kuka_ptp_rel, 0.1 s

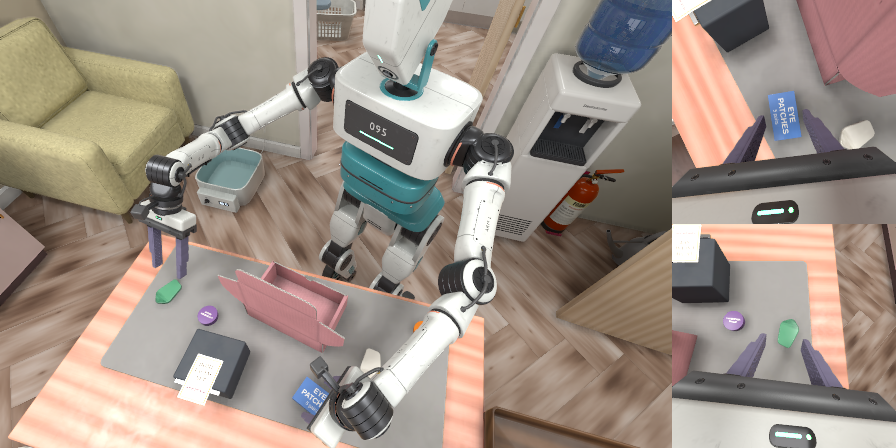R joints 59 33 -39 79 -128 87 12, 651 -250 94, 42 14 -90, 25 -97 -4, 66. L joints 77 23 -60 35 -97 90 -78, 639 236 52, 1 -35 -94, -100 -6 1, 70. Torso joints 367. Base. Camera 749 324 875, -49 -35 -80, -62 78 4

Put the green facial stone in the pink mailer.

R: PTP_REL {A1 2.84, A2 -3.23, A3 -1.42, A4 -6.60, A5 -1.58, A6 0.44, A7 0.84}
L: PTP_REL {A1 0.02, A2 -0.05, A3 -0.01, A4 -0.12, A5 0.00, A6 -0.01, A7 -0.07}
